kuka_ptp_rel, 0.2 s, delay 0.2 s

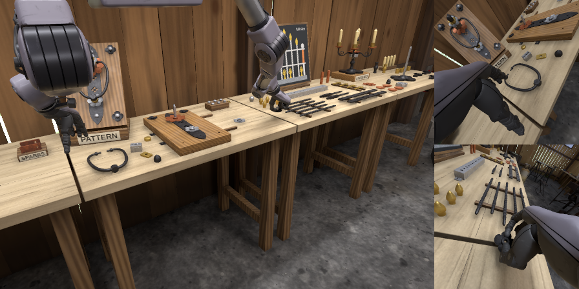R joints -12 37 55 -4 -43 121, 255 -717 858, 25 -6 -97, -26 -97 -1, 5, tips 15 31 108, 22 58 110, 5 44 65, -12 40 58, -27 39 53. L joints -55 1 137 22 -51 -37, 160 220 974, 0 0 -100, -88 48 0, 96, tips 15 12 123, 26 -105 124, 5 -106 125, -16 -106 122, -40 -102 103. Torso joints 663. Base. Camera -742 254 1323, 77 -47 -43, -53 -85 -3

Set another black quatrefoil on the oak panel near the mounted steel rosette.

R: PTP_REL {A1 -0.31, A2 -0.14, A3 0.28, A4 -0.12, A5 -0.08, A6 0.20}
R: GRIP(0.0)
L: PTP_REL {A1 -0.32, A2 0.59, A3 0.04, A4 0.04, A5 0.37, A6 0.43}
SET_base({forward -2.4, left 3.8, turn_left 0.00})
